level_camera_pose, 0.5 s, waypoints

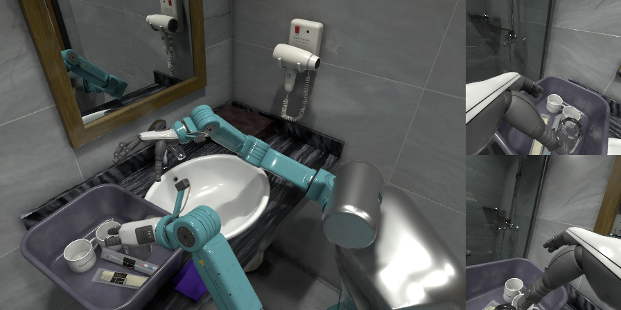R -251 548 677, -44 71 -54, -87 -48 8, 96, tips 16 -12 123, 21 106 124, 4 106 125. L -220 586 509, -28 66 69, 93 0 38, 96, tips 15 12 123, 21 -106 124, 4 -106 125. Camera 1651, 0 60 80, 100 0 0
R437637419456571446413452508096t500500500i500500500m500500500 L445646377472566569593500538096t500500500i500500500m500500500

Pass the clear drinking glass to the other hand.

R467620429477549416407463504096 L434669391475567569594500534096
